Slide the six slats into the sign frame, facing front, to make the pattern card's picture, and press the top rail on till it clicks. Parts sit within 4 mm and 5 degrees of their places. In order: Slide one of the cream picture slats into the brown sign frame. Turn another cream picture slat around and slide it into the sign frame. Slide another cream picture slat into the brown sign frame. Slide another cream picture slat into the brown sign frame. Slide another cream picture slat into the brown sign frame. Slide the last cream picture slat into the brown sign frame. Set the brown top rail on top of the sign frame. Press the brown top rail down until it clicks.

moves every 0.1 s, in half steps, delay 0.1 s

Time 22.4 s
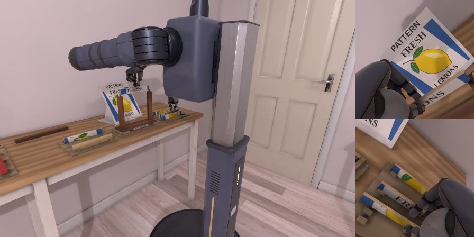C519 R491589564500600500425500566005t515532625i516561625m506544574r490540566l478539560e590540551 L440547522491600503574509433000t515461625i516444626m506457570r490459562l479460556e405507446

L500508500
L500510500
L500512500e500500500
L500512500
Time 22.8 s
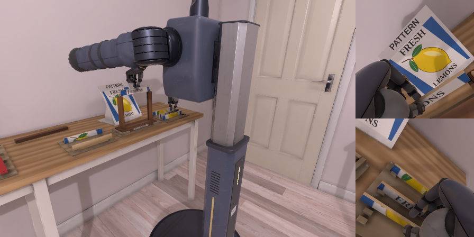C519 R491589564500600500425500566005t515532625i516561625m506544574r490540566l478539560e590540551 L440548522492600503574508434000t515461625i516444626m506457570r490459562l479460556e405509446

hold
L500502498t499496499
hold
L500500500
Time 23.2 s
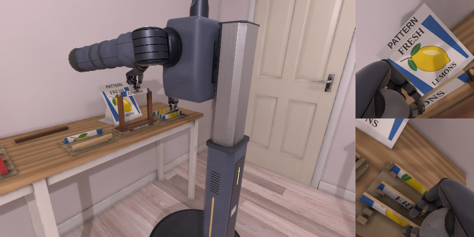C519 R491589564500600500425500566005t515532625i516561625m506544574r490540566l478539560e590540551 L440550522492600503574508434000t515461625i516444626m506457570r490459562l479460556e405509446

L500502500
L500514500
L500532500
L500552500
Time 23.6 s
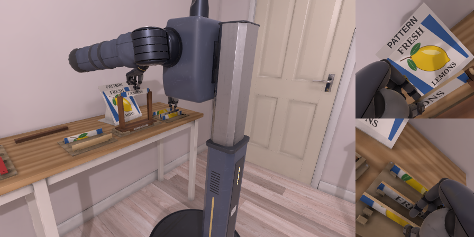C519 R491589564500600500425500566005t515532625i516561625m506544574r490540566l478539560e590540551 L440552522492600503574508434000t515461625i516444626m506457570r490459562l479460556e405509446

L500568500
L500576498e507534494
L500580498e507534494
L500580500e509538494
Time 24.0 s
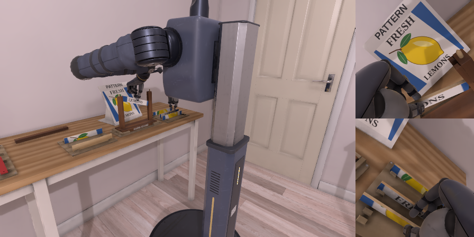C519 R491589564500600500425500566005t515532625i516561625m506544574r490540566l478539560e590540551 L440565522492600503574508434000t514461625i516444626m506457570r490459562l479460556e406517445

L500578500e511540494
L500576500e511536496
L500572500e511534496
L500554500e511528496
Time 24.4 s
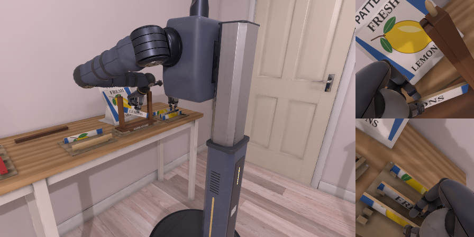C519 R491589564500600500425500566005t515532625i516561625m506544574r490540566l478539560e590540551 L440583522492600503574508434000t514461625i516444626m506457570r490459562l479460556e409525444

L500538498e507518496
L500528498
L500520500t501497499
L500510500t500499500i500501500
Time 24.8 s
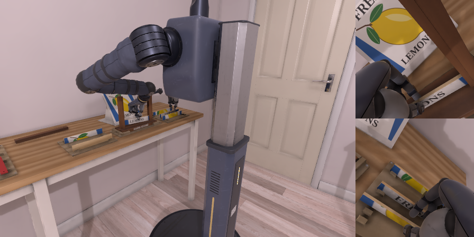C519 R491589564500600500425500566005t515532625i516561625m506544574r490540566l478539560e590540551 L440593522492600503574508434000t514461625i516444626m506457570r490459562l479460556e411529443

Lt500501500i500499500
Lt500502500i500498500
Lt500504500i500497500
Lt500505500i499495500
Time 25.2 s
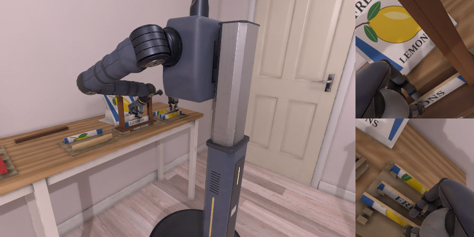C519 R491589564500600500425500566005t515532625i516561625m506544574r490540566l478539560e590540551 L440594522492600503574508434000t514462625i516442626m506457570r490459562l479460556e411530443

Lt500505500i499497500m500500502r500500502l500500501
Lt501503500l500500502
Lm500500502l500501502
Lm500500502r500500502
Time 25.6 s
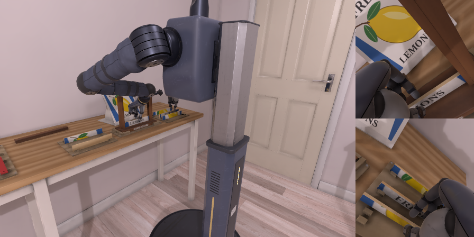C519 R491589564500600500425500566005t515532625i516561625m506544574r490540566l478539560e590540551 L440594522492600503574508434005t515468625i515439626m506457572r490459564l479460558e411530443

Ll500500501
Lr500501501l500500501
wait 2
L500482500
L500462500
L500436500e487468505
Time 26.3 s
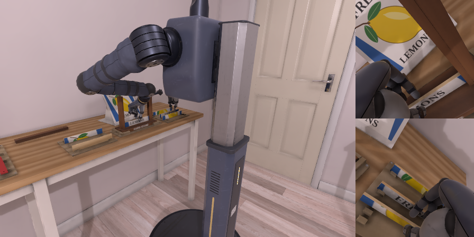C519 R491589564500600500425500566005t515532625i516561625m506544574r490540566l478539560e590540551 L440593522492600503574508434005t515468625i515439626m507457574r490460566l478461559e411530443

L500414500e485456507
L500400500e485450507
L500396498e485446507
L500394498e488446509
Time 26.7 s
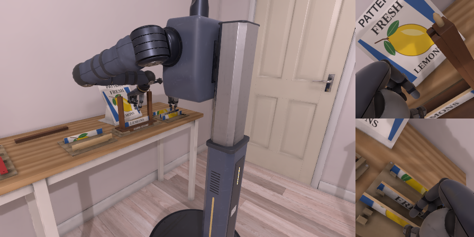C519 R490589564500600500425500566005t515532625i516561625m506544574r490540566l478539560e590539551 L440575522492600503574508434005t515468625i515439626m507457574r490460566l478461559e407521444

L498394498e489446506
L487400486500502500500e483448489
L473410471500510500500
L453440449498530500500
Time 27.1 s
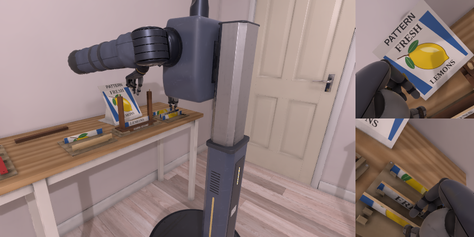C519 R491589565500600500425500566005t515532625i516561625m506544574r490540566l478539560e590540551 L439552520492600504574509433005t515468625i515439626m507457574r490460566l478461559e404509444

L434470430498548498500
L426490421500552498500
L426500419500550498500e479490331
L428504419498548498500e496484335
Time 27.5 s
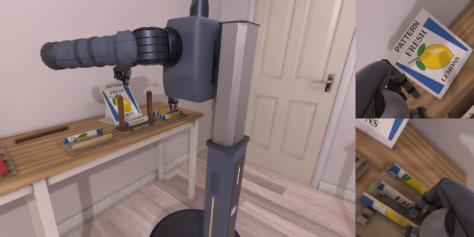C519 R490589564500600500425500566005t515532625i516561625m506544574r490540566l478539560e590540551 L426543507493600505551508414005t515468625i515439626m507457574r490460566l478461559e395504417

L428504421498548498500
L429508423498550498500
L429514423500552498500
L441524433500556500500
